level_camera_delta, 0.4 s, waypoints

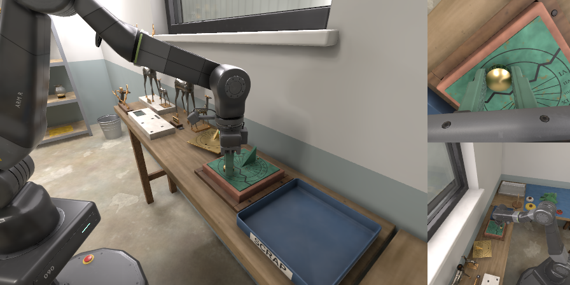R 30 326 461, -1 100 0, -1 0 100, 29. Camera 383, -2 47 88, 100 3 0

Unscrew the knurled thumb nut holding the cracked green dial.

R502500500501495499510
